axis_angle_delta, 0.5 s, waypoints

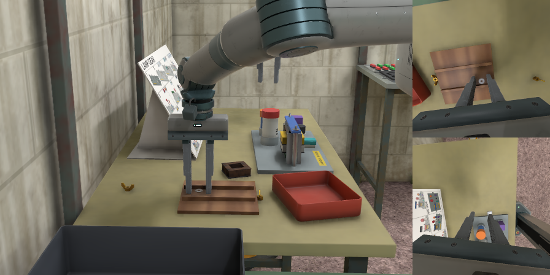R 425 -401 168, 0 0 -100, -97 23 0, 39. L 621 155 20, 0 0 -100, 100 0 0, 33. Base. Camera 562 1195 454, 4 -96 -29, -100 -4 0

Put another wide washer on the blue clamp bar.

right position: 0.0 0.0 0.0
left position: 0.0 0.0 -0.1; gripper: 0.9
base: 0.0 0.0 0.0
